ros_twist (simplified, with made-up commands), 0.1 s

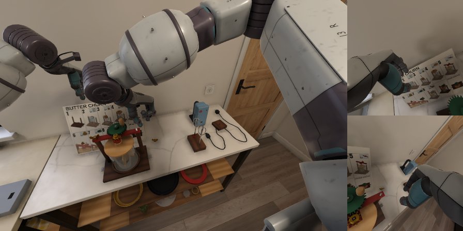R 561 -29 316, 0 0 -100, 55 -84 0, 10, tips 21 36 154, 23 80 155, 9 54 93. L 774 224 379, 0 0 -100, -100 -3 0, 36, tips 21 -30 153, 34 -86 155, 9 -86 154. Base. Head -18 40. Camera 138 -27 677, 73 -23 -64, -31 -95 0

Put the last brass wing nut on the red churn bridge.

right_twist: {linear: {x: 0.000, y: 0.000, z: 0.000}, angular: {x: 0.00, y: 0.00, z: 0.00}}
right_gripper: {position: 0.010}
right_thumb: {thumb_x: 0.000, thumb_y: 0.000, thumb_z: 0.000}
right_index: {index_x: 0.000, index_y: 0.000, index_z: 0.000}
right_middle: {middle_x: 0.000, middle_y: 0.000, middle_z: 0.000}
left_twist: {linear: {x: 0.000, y: 0.000, z: 0.000}, angular: {x: 0.00, y: 0.00, z: 0.00}}
left_gripper: {position: 0.036}
left_thumb: {thumb_x: 0.000, thumb_y: 0.000, thumb_z: 0.000}
left_index: {index_x: 0.000, index_y: 0.000, index_z: 0.000}
left_middle: {middle_x: 0.000, middle_y: 0.000, middle_z: 0.000}
cmd_vel: {linear: {x: -0.002, y: -0.133}, angular: {z: 0.00}}
head: {pan: 0.00, tilt: 0.00}
